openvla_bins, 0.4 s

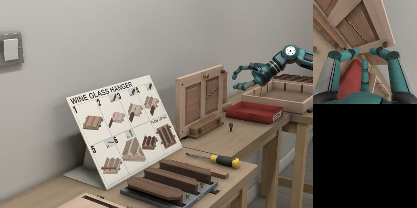R 343 -91 1771, -74 27 62, 33 -66 68, 30, tips 0 -24 152, 20 11 152, -20 12 152. Base. Camera 574, -1 -96 -26

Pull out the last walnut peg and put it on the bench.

127 104 142 158 116 167 53 128 129 128 128 128 128 128 128 128 128 128 128
